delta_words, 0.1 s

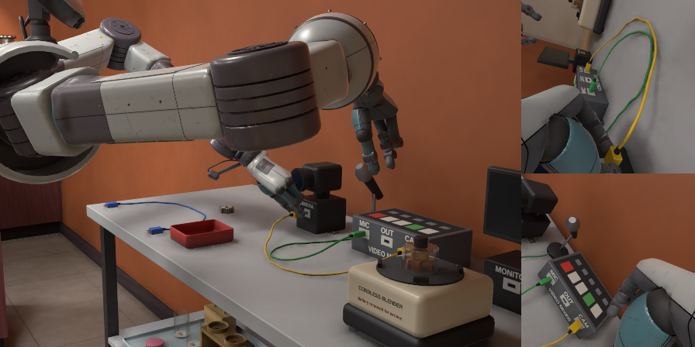R 242 213 1236, 17 98 -12, 60 -1 80, 30, tips 21 23 153, 22 93 154, 9 54 93. L 92 399 1588, 56 78 30, -53 6 85, 7, tips 21 -38 153, 24 -76 155, 9 -56 78. Base. Camera 462, 0 19 98, 100 0 0

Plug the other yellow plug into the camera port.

R right 0 close 1t500500500i500500500m500500500 L right 4 away 2 tipaway 0 close 7t501493498i501507499m500500500 B500500500
